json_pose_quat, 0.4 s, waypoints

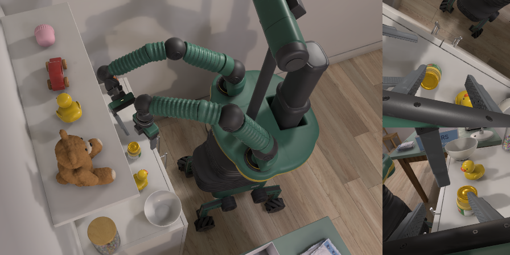R 543 -56 906, -31 81 -50, 93 35 0, 83. L 513 24 932, 0 0 -100, -41 91 0, 78. Base. Camera 631 788 2361, -19 -47 -86, -96 27 6
{"right": {"position": [0.543, -0.056, 0.906], "rotation": [0.412, -0.493, -0.713, -0.283], "gripper": 0.083}, "left": {"position": [0.513, 0.024, 0.932], "rotation": [0.000, -0.211, 0.977, 0.001], "gripper": 0.078}, "base": [0.000, 0.000, 0.000]}

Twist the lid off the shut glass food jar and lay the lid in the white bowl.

{"right": {"position": [0.542, -0.056, 0.907], "rotation": [0.412, -0.492, -0.713, -0.283]}, "left": {"position": [0.512, 0.024, 0.933], "rotation": [0.001, -0.211, 0.977, 0.001]}, "base": [0.061, 0.019, -0.048]}
